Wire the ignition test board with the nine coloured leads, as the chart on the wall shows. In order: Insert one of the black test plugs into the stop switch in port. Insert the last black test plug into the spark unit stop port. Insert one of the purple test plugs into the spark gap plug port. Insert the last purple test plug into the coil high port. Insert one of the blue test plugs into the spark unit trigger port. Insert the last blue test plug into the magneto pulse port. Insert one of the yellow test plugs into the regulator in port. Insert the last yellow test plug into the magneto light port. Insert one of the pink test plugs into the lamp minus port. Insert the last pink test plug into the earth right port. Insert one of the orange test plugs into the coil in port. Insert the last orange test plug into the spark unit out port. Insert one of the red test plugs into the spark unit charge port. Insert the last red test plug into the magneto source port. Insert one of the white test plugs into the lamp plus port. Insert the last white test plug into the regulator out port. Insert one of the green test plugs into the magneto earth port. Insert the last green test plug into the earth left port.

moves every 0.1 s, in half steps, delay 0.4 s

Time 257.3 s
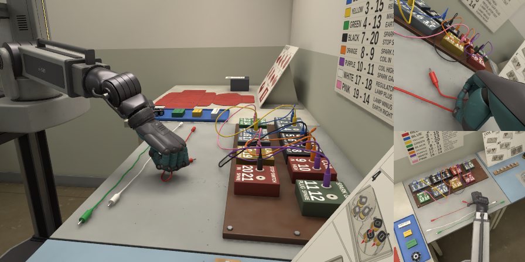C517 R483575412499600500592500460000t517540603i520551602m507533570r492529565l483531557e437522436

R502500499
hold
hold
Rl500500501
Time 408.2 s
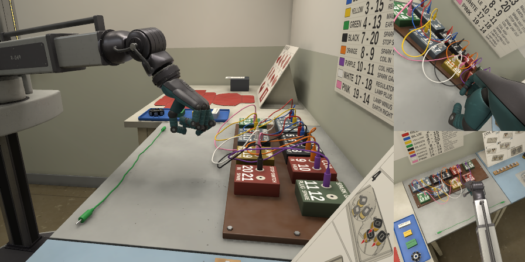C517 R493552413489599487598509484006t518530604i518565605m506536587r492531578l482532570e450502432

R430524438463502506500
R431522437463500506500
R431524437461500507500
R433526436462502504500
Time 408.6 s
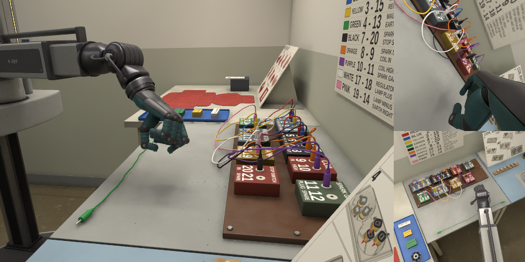C517 R478557398485591460598507480006t518530604i518565605m506536587r492531578l482532570e437508432

R436524437462502504500
R442522445467502504500
R450520453471500504500
R461516463478500504500
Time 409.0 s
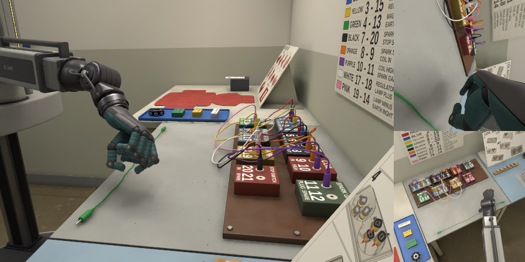C517 R462561383482576437597504477006t518530604i518565605m506536587r492531578l482532570e424517432

R471512471484500503500
R486506484490500502500
hold
R502500499
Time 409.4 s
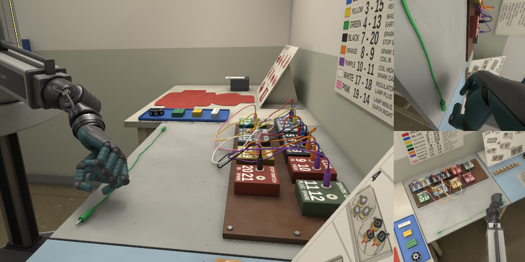C517 R450565371480559422597501476006t518530604i518565605m506536587r492531578l482532570e414528430

hold
R502504499
R501520497502496499500
R500536496504492498500
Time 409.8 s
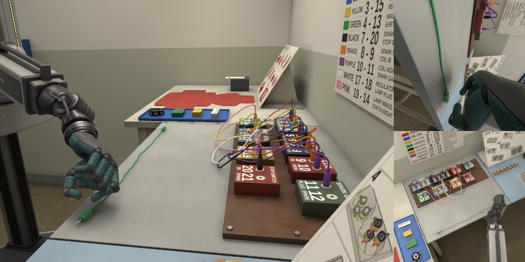C517 R447566368480554419597501476006t518530604i518565605m506536587r492531578l482532570e411531429

R500540496
R502534499503498501500
R502520499
R502508499
hold
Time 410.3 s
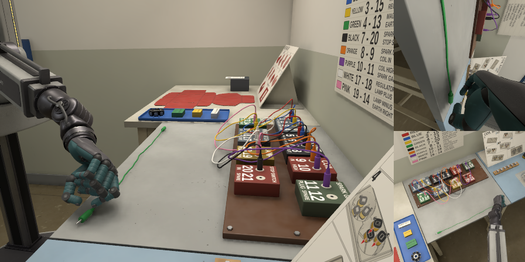C517 R447570367482555419598500479006t518530604i518565605m506536587r492531578l482532570e410534428

hold
Rt500503500i500497500
Rt501504500i501496500
hold
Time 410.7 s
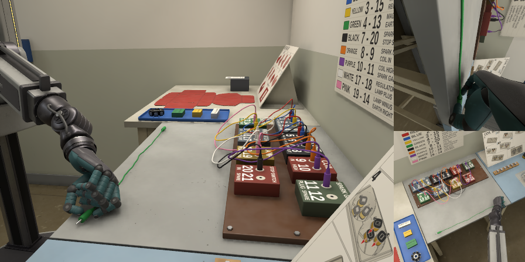C517 R448574367483556419598501480006t517530604i518565604m506536587r492531578l482532570e410537427

Rt501503500i501495499
Rt500502500
Rt500502500i501495499
Rt500502500i501495499
Rt500502500
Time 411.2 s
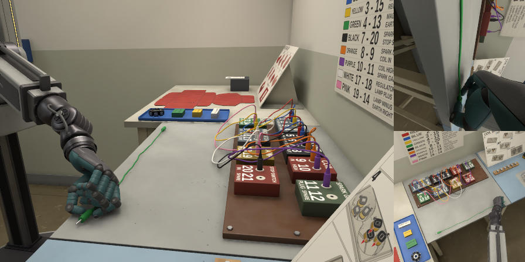C517 R448574367483556419598500480002t517533604i518564605m506536587r492531578l482532570e410537427

Rt500502500i501495499
Rt500499499i500498499
Rt501501498i501496498m500499498r500500498l501500499
Rt501504497i501494496m500498496r500499496l501499496
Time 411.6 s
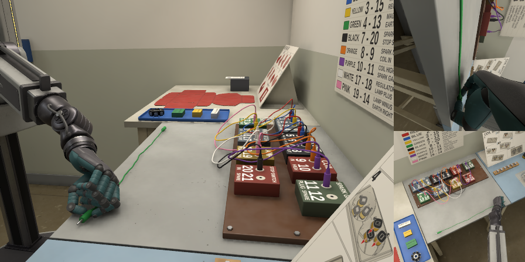C517 R448574367483556419598500480000t517536604i518561605m506536587r492531578l482532570e410537427

R499502498m500498496l502499496
R500494500t500505498i501493497m500498496r500499496l502499496
R500486500m501498496r500499496l502500496
R500480500t500504499i500497499m501499496r500499496l501499496
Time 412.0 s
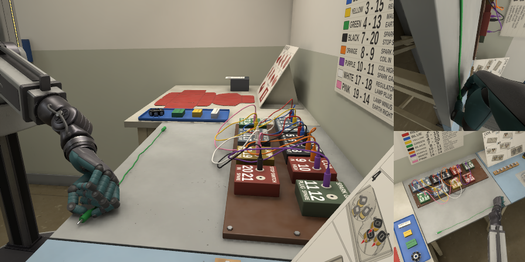C517 R448574367483556419598500480000t518536603i519561604m506536586r492531577l482532570e410537427

R502476499t501502499i500499500m500499496r500499496l501500497
R502474499m500499496r500499496l500500498
R502480499m500500497
Rt500502499r500500497l500501500
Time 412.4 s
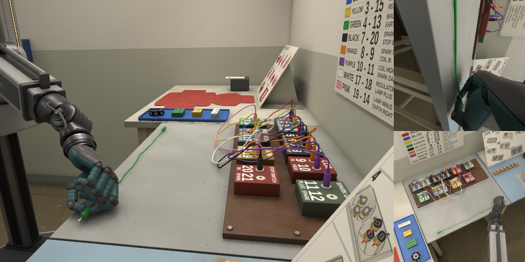C517 R448572367483556419598501480000t517536603i519558603m507533580r492530573l484531564e410536427

R502498499
hold
hold
hold
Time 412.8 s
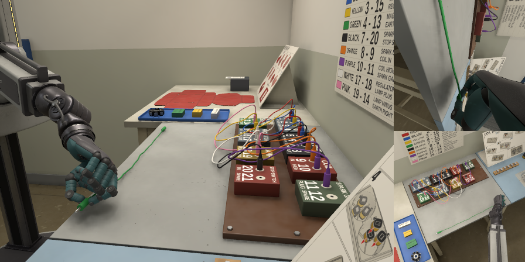C517 R448568367483557419598501480000t518537604i519559604m507532576r492529569l483530561e410532427

Ri501497498m500501501l500500502 B501500500
B509499500
B523496500
B537494500
B547492501
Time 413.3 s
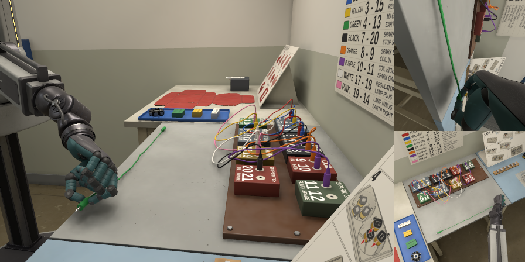C517 R448568367483556419598501480000t518537604i519559604m507533576r492529569l483531560e410532427

B551492501
R497498499 B549492500
B539493500
B527495500
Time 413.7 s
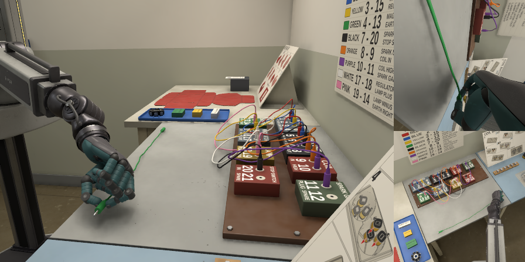C517 R456567364483556419598501480000t518536604i519559604m507534576r492529569l483531561e419532424

hold
hold
hold
hold
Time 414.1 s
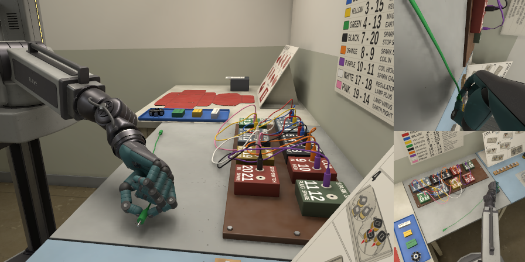C517 R478568356483556419598501480000t518536604i519559604m507534576r492529569l483531561e438531417

hold
hold
Rt500503498i500497499
hold
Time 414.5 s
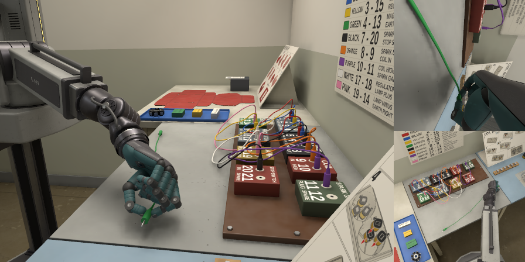C517 R478567356483556419598501480000t518536604i519559604m507534576r492529569l483531561e440531416

hold
R516490517507498501500
R534480535516496501500
R547472549521494503500
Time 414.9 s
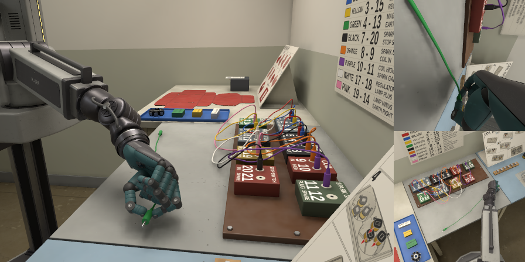C517 R478567356483556419598501480000t518537603i519559604m507534576r492529569l483531561e440531416

R555466558526492504500
R564462568529492502500t501504498i501496498m500499499l501500500
R567460570532492503500m500499498r499500497l501500499
R567460568532490503500t501505498i501495498m500499496l501500498
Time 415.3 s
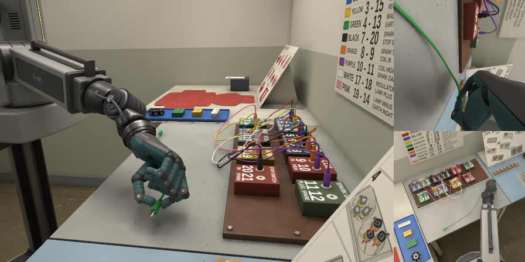C517 R483565361484562423598503482000t517537603i519559604m507534576r492529569l483531561e443528417

R567460568532490503500t501506497r500500496l501500498
R568460568532490503500i501495497m500500497r500500496l501500498
R568462568534492502500m500500497
R570466571534492502500r500500497
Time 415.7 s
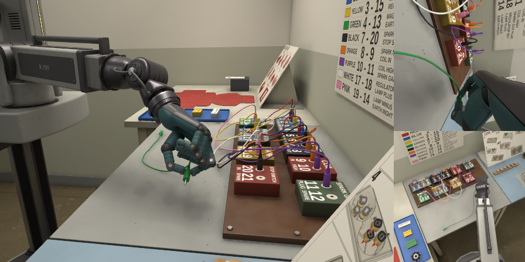C517 R496557377486577437599509490000t518537603i519559604m507533575r492529568l483531560e453515421

R572468570534490502500
R572474570534490502500
R572480570535490504500
R573484572537490503500
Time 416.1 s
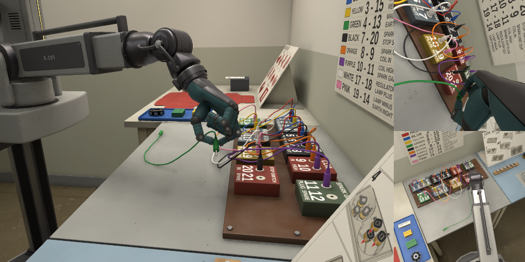C517 R510549393488589456599513499000t518537604i519559604m507533571r492529565l483531557e465503423

R575484571537492503500
R575486571535492504500
R573490572534490502500
R574492574536490501500
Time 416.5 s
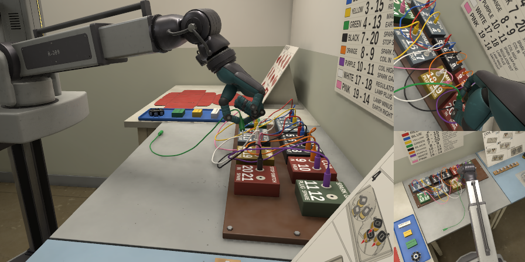C517 R525543410488597478598515510000t518537604i519559604m507533570r492529564l483531557e480495425

R573494572537492503500
R575494573537492503500
R574496574537492503500
R571500573535492504500
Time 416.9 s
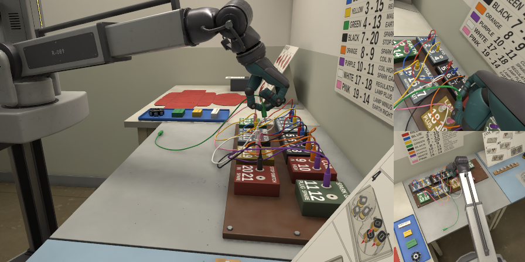C517 R540541428485599502597514521000t518537604i519559604m507533570r492529564l483531557e497492426

R571506573534492502500
R564526568531492501500
R557548562529492502500
R547556549525494502500
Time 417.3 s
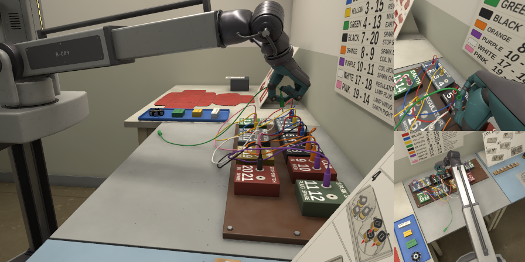C517 R556539445481595526594510531000t518537604i519559604m507533570r492529564l483531557e514493427

R537556538519498502500
R522552525512500501500
R509540511506500499500
R503524501i500496498
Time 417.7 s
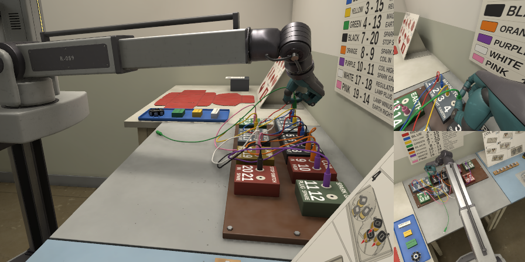C517 R567544459477588543592505539000t518537604i519559604m507533570r492529564l483531557e530503430

Rt500504498i500498499m500500501r499501499
Rt500503498m500500504r499501501l501500503
Rm500501505r499501503l501500504
Rm500501505l500500505
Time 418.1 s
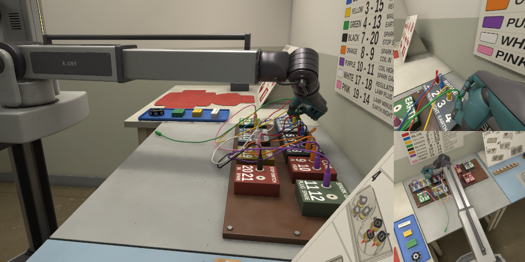C517 R573555466475583550591502541000t518537604i519559604m507533570r492529564l483531557e536515432

Rr500500502
hold
hold
hold
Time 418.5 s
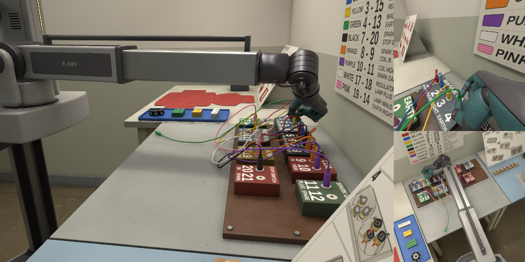C517 R573555466475583551591502541000t518537603i519559604m507533574r492529567l483531560e536516432

R498504501502500504500m500500501l501500502
R497510503504500505500
R499514503503500503500
R500514500501500502500
R499512498
R499510498
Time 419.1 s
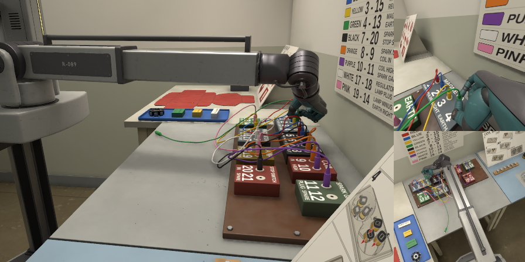C517 R572556466474582551591503541000t518537603i519559604m507533577r492529569l483531562e536516432

hold
hold
hold
R502500499498500501500t501505497i501495498m499500501r499500500
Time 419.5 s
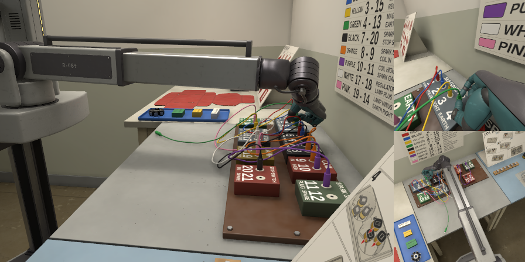C517 R572558466473581552591504541000t518537603i519559604m507533577r492529570l483530563e537519432

R502500499496500502500t501509495i501492496m500500499r499500498l501501500
R502500499t502510494i502490495m500500496r500500496l501500498
R502500499i502491495m500499496l501500497
R502504499t501511494m500499496r500500496l501500497
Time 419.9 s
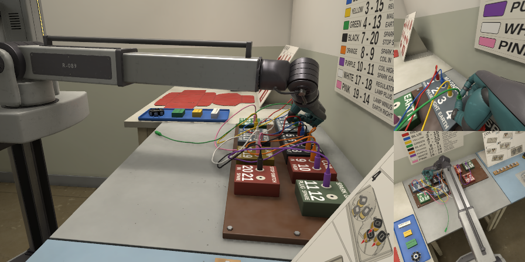C517 R572559466473581552591504541000t518537603i519559604m507533577r492529570l483530563e537519432

R502508499m500500497r500500496l501500497
R502510499i501491495m500500497r500500496
R500512500t501514492i502489494
Rt501516490i502487492
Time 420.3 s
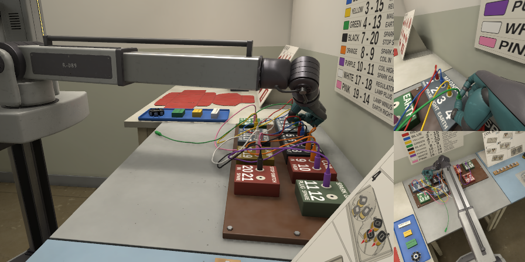C517 R572559466473582551591505541000t518537603i520558604m507533574r492529567l483531560e537519432

Rt502518488i502485490
R503504501t502520486i499484488
Rt503522484i502483488
hold
